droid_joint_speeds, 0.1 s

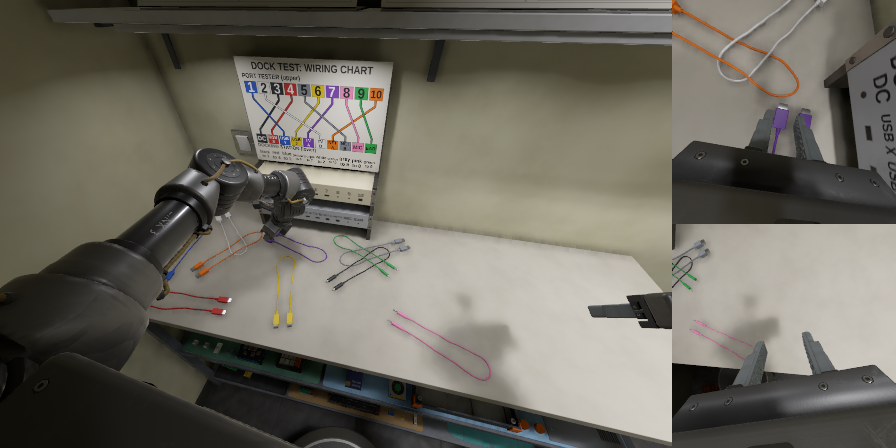R joints 128 71 -123 128 -64 -4 -55, 474 -400 244, 41 14 -90, 34 -94 1, 50. L joints 87 19 -128 55 -72 -10 33, 640 427 35, 10 54 -84, 99 -17 1, 29. Torso joints 814. Base. Camera 129 23 655, 70 21 -69, 29 -96 0

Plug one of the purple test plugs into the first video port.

[0.00, 0.01, 0.00, -0.01, 0.00, 0.00, -0.02, 0.54, -0.12, -0.05, -0.01, -0.13, 0.08, -0.01, -0.03, 0.74, 0.000, 0.000, 0.000, 0.00]
